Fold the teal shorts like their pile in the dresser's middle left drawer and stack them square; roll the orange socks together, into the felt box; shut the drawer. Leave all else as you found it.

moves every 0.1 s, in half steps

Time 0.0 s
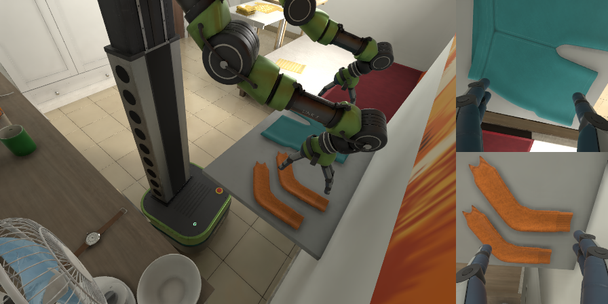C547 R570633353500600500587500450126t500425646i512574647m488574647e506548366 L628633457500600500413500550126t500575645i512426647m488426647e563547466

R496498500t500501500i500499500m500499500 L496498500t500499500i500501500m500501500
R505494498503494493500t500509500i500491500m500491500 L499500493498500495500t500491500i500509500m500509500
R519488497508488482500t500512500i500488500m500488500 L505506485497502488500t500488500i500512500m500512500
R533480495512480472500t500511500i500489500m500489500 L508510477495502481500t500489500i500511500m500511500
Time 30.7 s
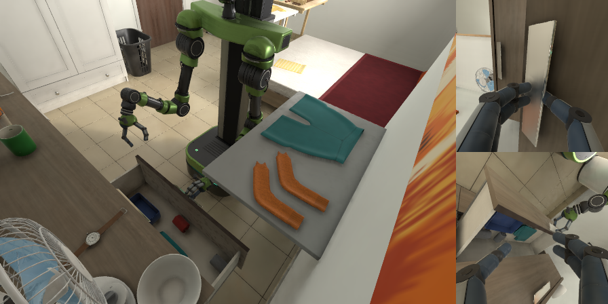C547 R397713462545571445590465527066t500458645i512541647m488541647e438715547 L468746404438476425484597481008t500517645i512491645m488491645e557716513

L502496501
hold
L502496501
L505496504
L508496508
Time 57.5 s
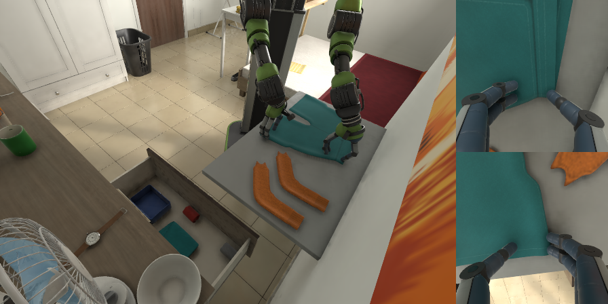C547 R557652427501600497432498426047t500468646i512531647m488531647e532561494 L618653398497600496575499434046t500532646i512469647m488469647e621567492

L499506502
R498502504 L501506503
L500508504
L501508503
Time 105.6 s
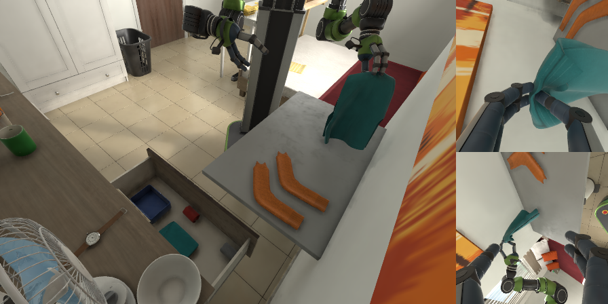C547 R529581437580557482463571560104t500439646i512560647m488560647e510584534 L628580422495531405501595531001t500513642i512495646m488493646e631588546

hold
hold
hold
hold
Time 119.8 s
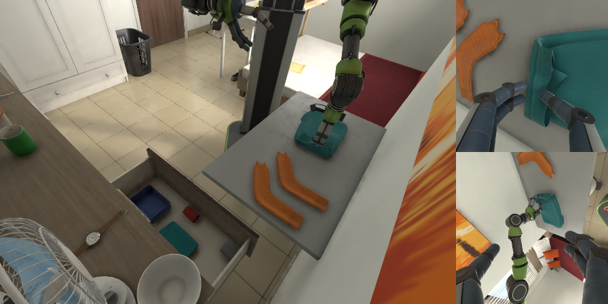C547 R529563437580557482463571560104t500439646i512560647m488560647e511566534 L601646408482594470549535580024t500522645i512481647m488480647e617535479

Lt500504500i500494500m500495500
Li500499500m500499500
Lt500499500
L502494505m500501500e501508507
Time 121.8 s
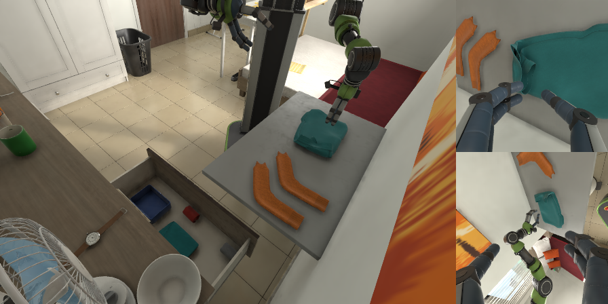C547 R529563437580557482463571560104t500439646i512560647m488560647e511566534 L613629423479593470553537576028t500523646i512478647m488478647e626561511

L542484553499508502500
L543490556497506501500
L544490559497506501500
L542492558497506501500
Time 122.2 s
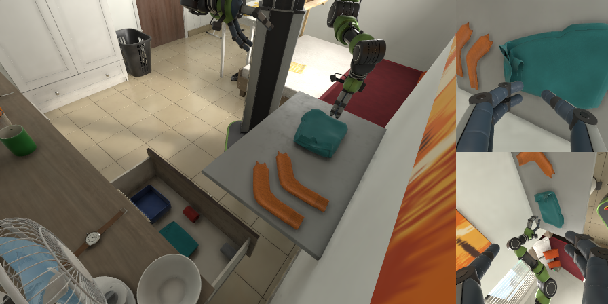C547 R529563437580557482463571560104t500439646i512560647m488560647e511566534 L620627432477592469556539573028t500523646i512478647m488478647e629565521

L542492558497506501500
L542492558497506501500
L540492554497506501500
L529494539499504502500
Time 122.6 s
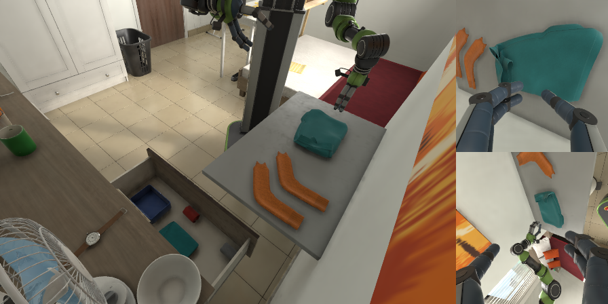C547 R529563437580557482463571560104t500439646i512560647m488560647e511566534 L626626441475592469558540571028t500523646i512478647m488478647e631568531

hold
L505498509
hold
hold
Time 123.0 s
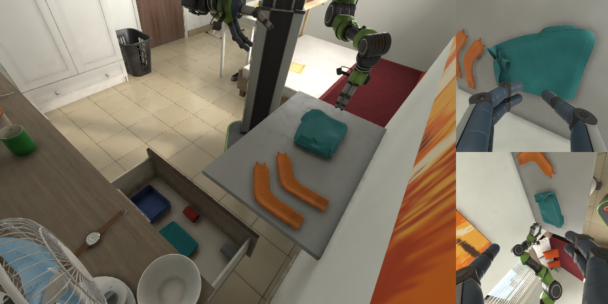C547 R529563437580557482463571560104t500439646i512560647m488560647e510566534 L627626442474592469558540571028t500523646i512478647m488478647e631568534

hold
B503496500
B512487500
B523475501
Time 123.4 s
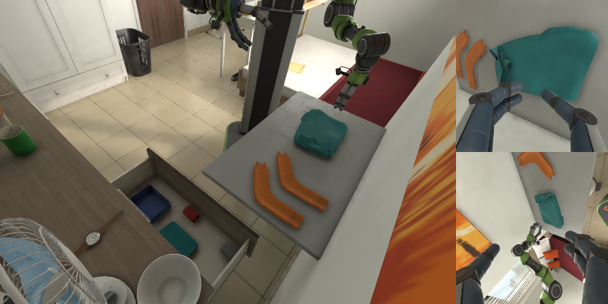C547 R527562435580557482462571559104t500439646i512560647m488560647e508566532 L625626440474591469558541570028t500523646i512478647m488478647e629568532

B531466501
B535462501
B534463501
B528469501
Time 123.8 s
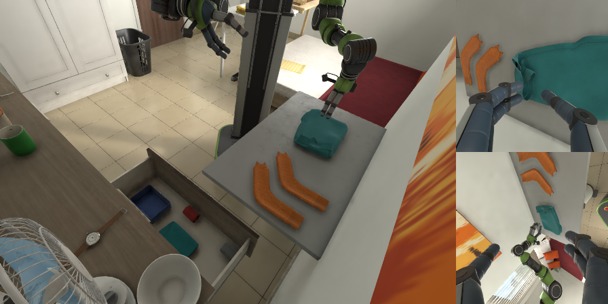C547 R507564419581557483463571560104t500439646i512560647m488560647e492566519 L606626425475592469558540571028t500523646i512478647m488478647e613568519

B518480500
hold
hold
hold
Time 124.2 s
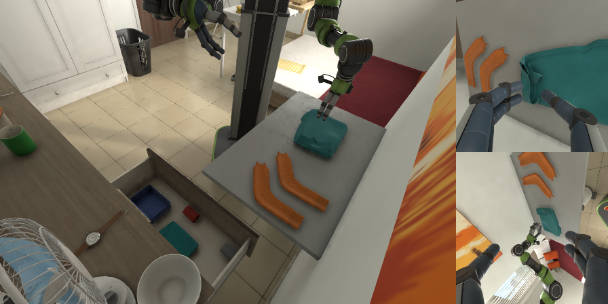C547 R506563419580557483462571559104t500439646i512560647m488560647e487566516 L604626424474591469558540571028t500523646i512478647m488478647e608568516

hold
hold
hold
hold
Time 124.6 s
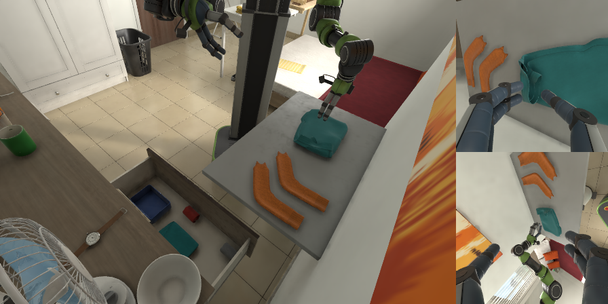C547 R506563418580557483462571560104t500439646i512560647m488560647e487566515 L604626424474592469558540571028t500523646i512478647m488478647e608568515

hold
hold
hold
hold
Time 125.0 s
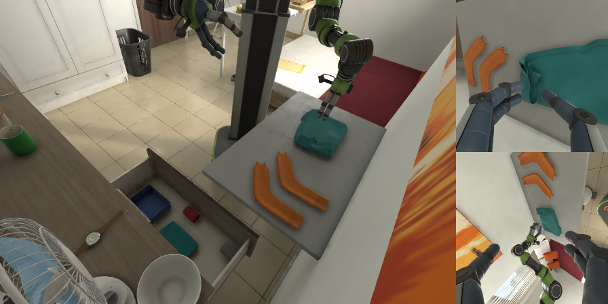C547 R506563418580557483462571559104t500439646i512560647m488560647e487566515 L604626424474592469558540571028t500523646i512478647m488478647e608568515

hold
hold
L507518499t500498500i500502500m500501500
L515536500t500495500i500505500m500505500
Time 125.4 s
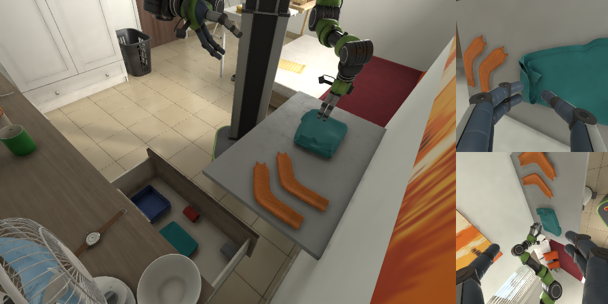C547 R505563418580557483462571559104t500439646i512560647m488560647e487566515 L604627423474592469558540571027t500522646i512479647m488478647e608568515

L523550501t500495500
L526556500t500495500i500505500m500505500
L526558500t500495500i500505500m500505500
L524558500t500495500i500505500m500505500
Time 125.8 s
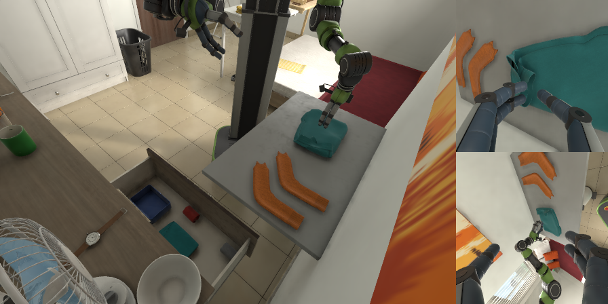C547 R506563418580557483462571559104t500439646i512560647m488560647e487566515 L608636423474592469558540571014t500516646i512485647m488484647e608568514

L519552497t500495500i500505500m500505500
L512548498t500496500i500505500m500505500
L507544499498500499500t500495498i500504499m500504499
L504542500t500498500i500502500m500502500
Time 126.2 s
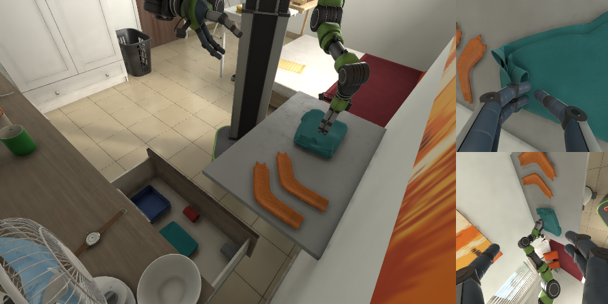C547 R505563418580557483462571559104t500439646i512560647m488560647e487566515 L610644423474591469558540571004t500511645i512490646m488489646e609568512

L503540497
L503538497t500501501
L501528494
L497516492
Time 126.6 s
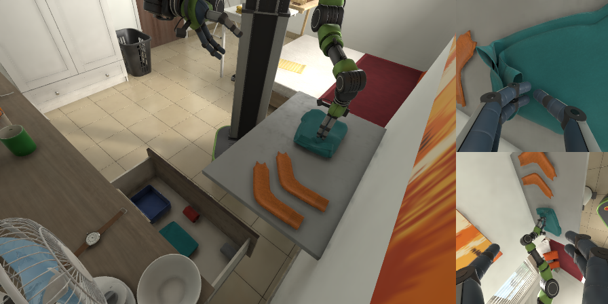C547 R505563418580557483462571559104t500439646i512560647m488560647e487566515 L610650422474591469558541570004t500511646i512490647m488490647e609567510

L493506491
L490502489
L486500483
L482500477
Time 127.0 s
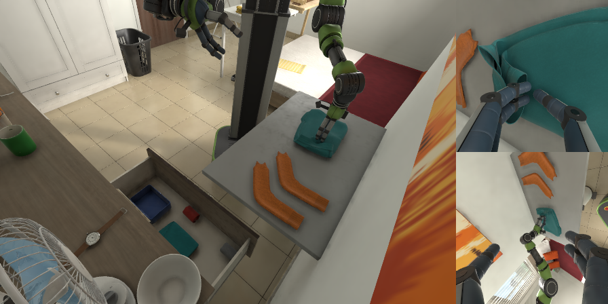C547 R505563418580557483462571559104t500439646i512560647m488560647e487566515 L609651419474591468558541570004t500511646i512490647m488490647e609566507

L479500473
L478498471
L478498471
L476498470
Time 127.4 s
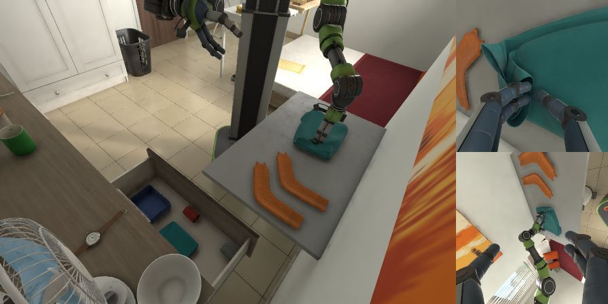C547 R505563418580557483462571559104t500439646i512560647m488560647e487566515 L605651414475591469558541570004t500511646i512490647m488490647e608565502

L476498470
L478498471
L478498471
L479498473
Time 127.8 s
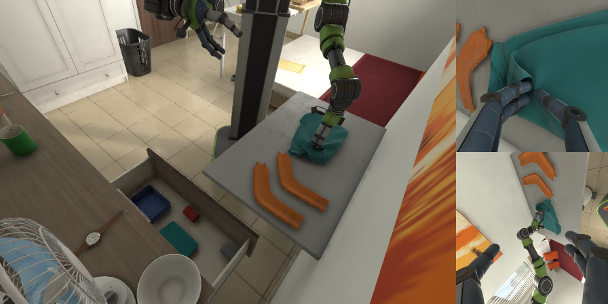C547 R505563418580557483462571559104t500439646i512560647m488560647e487566515 L602651409474591469558541571004t500511646i512490647m488490647e607563496

L485498480
L491498490t500499499
hold
hold
hold
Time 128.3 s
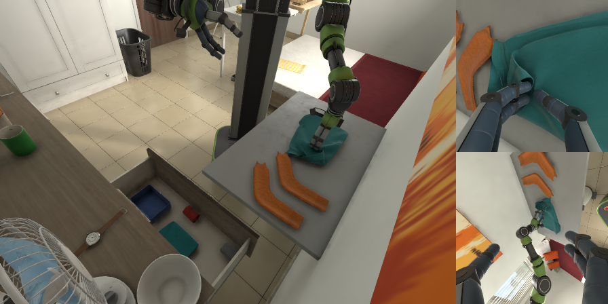C547 R505563418580557483462571559104t500439646i512560647m488560647e487566515 L600651407474591469558541570004t500511645i512490647m488490647e606561493

L492498492
L486498481
L479498473
L478498471
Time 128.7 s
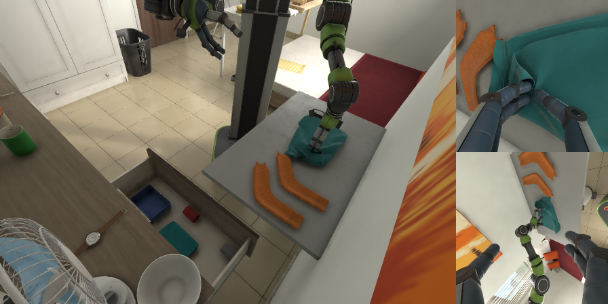C547 R505563418580557483462571559104t500439646i512560647m488560647e487566515 L598651404474591469558541570004t500511645i512490647m488490647e606560490

L478498471t500500501
L478498471
L478498471
L477498473
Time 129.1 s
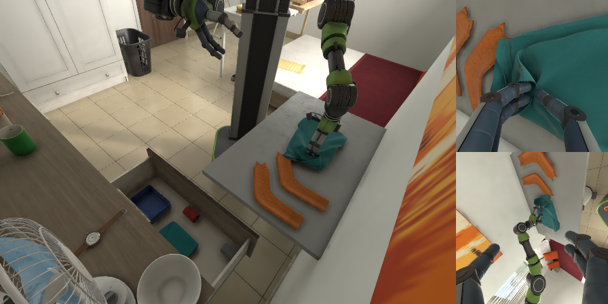C547 R505563418580557483462571559104t500439646i512560647m488560647e487566515 L594651399474591468558541570004t500511646i512490647m488490647e604556483

L476498470
L476498470
L478498471t500499499
L477496473
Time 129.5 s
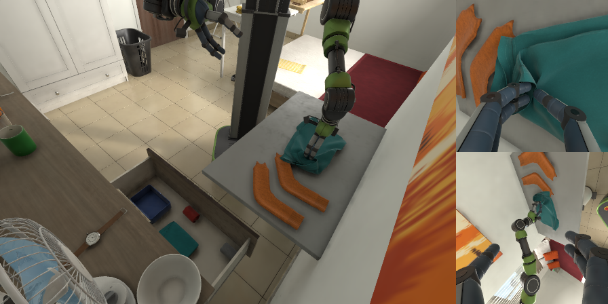C547 R505563418580557483462571559104t500439646i512560647m488560647e487566515 L590651394474591469558541570004t500511646i512490647m488490647e602550475

L482490477
L485484480
L489480484
L494476489
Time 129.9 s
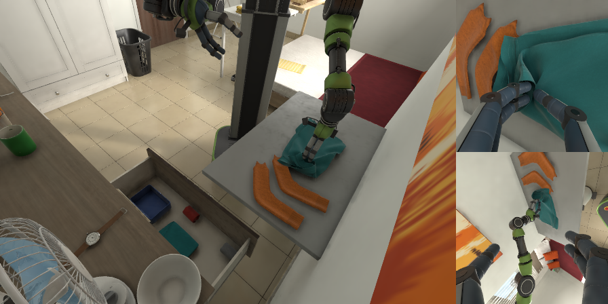C547 R505563418580557483462571559104t500439646i512560647m488560647e487566515 L588649390474591469558541570004t500511645i512490647m488490647e600544468

L504470502
L517462516
L527458529
L531454533
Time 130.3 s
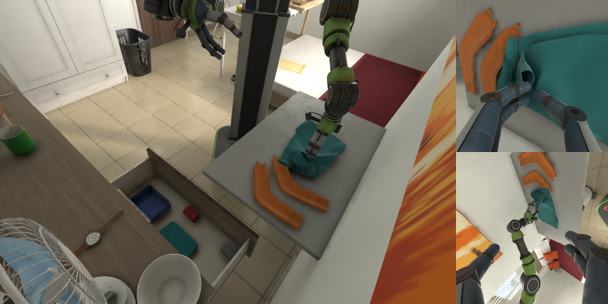C547 R505563418580557483462571559104t500439646i512560647m488560647e487566515 L590644392475591469558540571004t500511645i512490647m488490647e602550475

L533456534
L531456533
L531456533
L530458531
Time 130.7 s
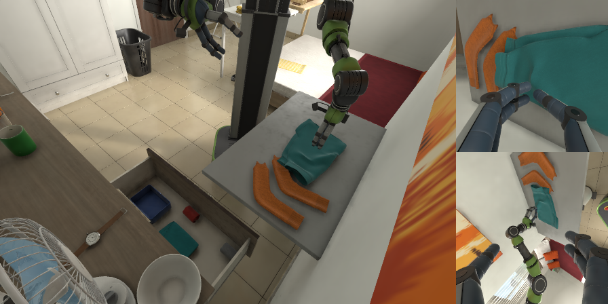C547 R505563418580557483462571559104t500439646i512560647m488560647e487566515 L595637397474591468558541570004t500511645i512490647m488490647e604557485

L523470523
L513482515
hold
hold
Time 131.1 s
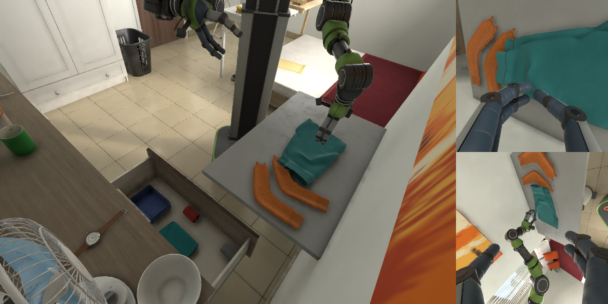C547 R505563418580557483462571559104t500439646i512560647m488560647e487566515 L597634399474591468558541570004t500511645i512490647m488490647e606559489

hold
hold
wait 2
B506495502
B516487506
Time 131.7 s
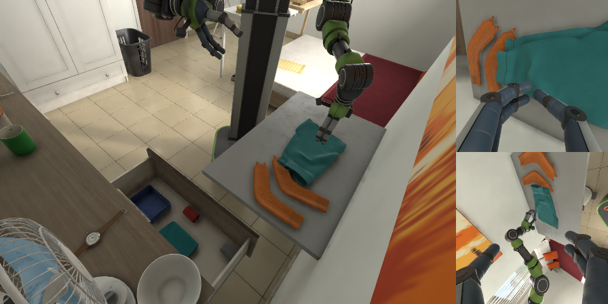C547 R505563417580557483462571559104t500439646i512560647m488560647e486566515 L597634398474591468558541571004t500511645i512490647m488490647e605560489

B527477510
B536470513
B543464515
B547462516
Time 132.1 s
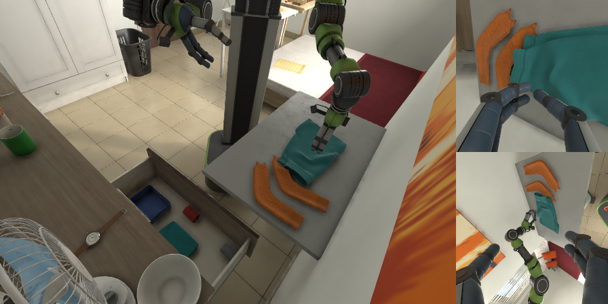C547 R496563399581557486460571558104t500439646i512560647m488560647e475566498 L588634384476591467555541573004t500511645i512490647m488490647e594559477

B546463516
B541466515
B534472512
B525480509
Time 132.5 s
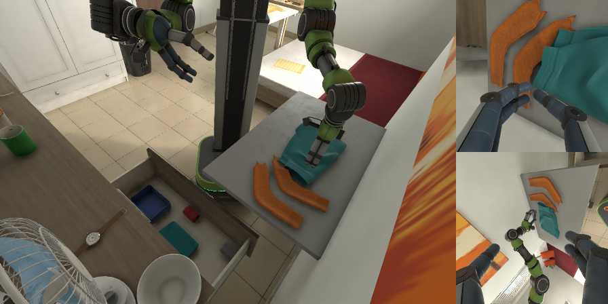C547 R487564380582557490458571556104t500439646i512560647m488560647e462566479 L580634369477592467552540575004t500511645i512490647m488490647e582560462

B513489505
hold
hold
hold
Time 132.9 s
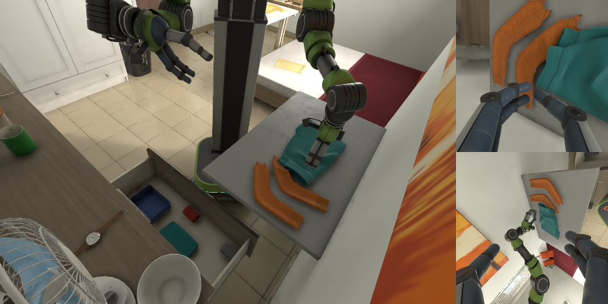C547 R487563380582557490457571556104t500439646i512560647m488560647e460566475 L580634369477591466552541575004t500511645i512490647m488490647e580560460

hold
hold
hold
hold
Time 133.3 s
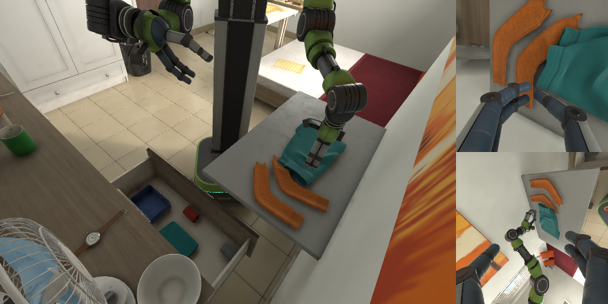C547 R487563379582557490457571556104t500439646i512560647m488560647e459566474 L580634368477591466552541575004t500511645i512490647m488490647e580559459

hold
hold
hold
hold
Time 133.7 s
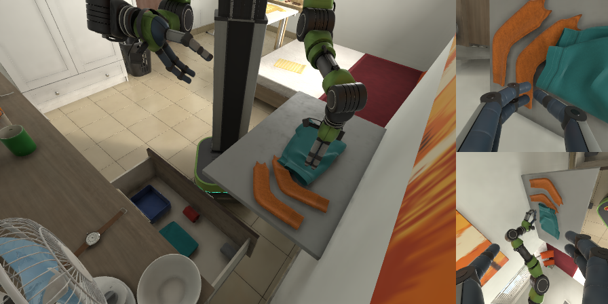C547 R487563379582557490457571556104t500439646i512560647m488560647e459566475 L580634369477591466552541575004t500511645i512490647m488490647e580560459

hold
hold
R521516502499496506500t500504500i500497500m500496500 L506500507503502499500t500505500i500495500m500496500
R543534506497492512500t500512500i500489500m500489500 L513500515503504497500t500513500i500487500m500488500
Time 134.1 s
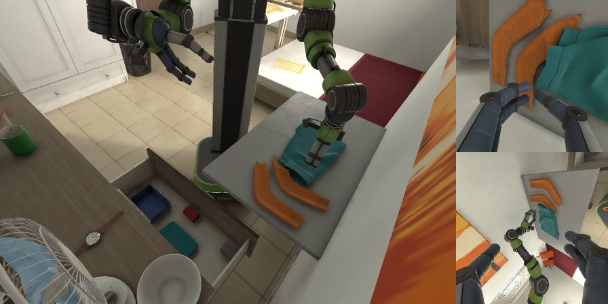C547 R488565379581558491456571555101t500441646i512559647m488558647e459566474 L580634369477592467552540575008t500513645i512488647m488488647e580559459

R563548510497490516500m500488500 L519500521505506498500t500521500i500481500m500480500
R571554513496488518500t500511500i500489500m500488500 L523500523505506498500t500522500i500479500m500479500
R572554514496488520500t500511500i500489500m500488500 L523500523507506499500i500484500m500484500
R571556513494486519500t500512500i500489500m500488500 L524500521508506497500
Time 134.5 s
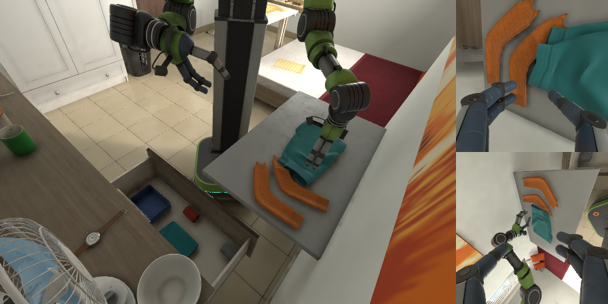C547 R499574381575566495445567551072t500455646i512545647m488543647e463566476 L584634372477593471555537575052t500535645i512467647m488467647e581560460

R571556513494486519500t500505500i500494500m500500499 L522502520508506497500
R572556516493486521500t500506499i500495499m500495499 L522502520508506497500
R573556519493484521500t500503500i500497500m500496500 L521502522508506497500
R574556521493484521500t500505499i500496499m500495500 L521502522
